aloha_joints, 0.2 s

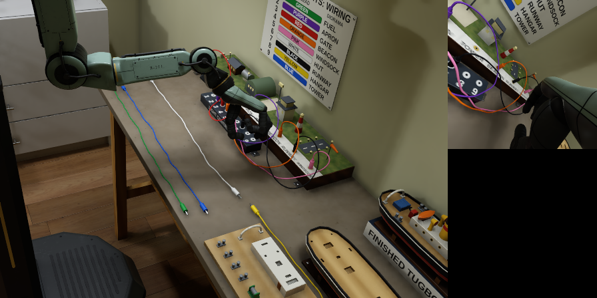R joints 14 -3 101 -27 -58 4, 541 -205 104, -6 -41 -91, 94 -32 9, 14, tips 22 33 129, 23 80 130, 8 53 89, -13 48 79. Torso joints 792. Base. Camera -91 -1141 916, 41 69 -60, 89 -44 10
[0.243, -0.045, 1.759, -0.470, -1.011, 0.067, 0.12, 0.022, 0.033, 0.129, 0.023, 0.080, 0.130, 0.008, 0.053, 0.089, -0.013, 0.048, 0.079, 0.792, 0.000, 0.000, 0.000]

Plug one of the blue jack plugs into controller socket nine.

[0.218, -0.019, 1.737, -0.615, -1.188, 0.382, 0.12, 0.022, 0.033, 0.128, 0.023, 0.079, 0.130, 0.008, 0.052, 0.089, -0.013, 0.048, 0.080, 0.792, 0.000, 0.000, 0.000]
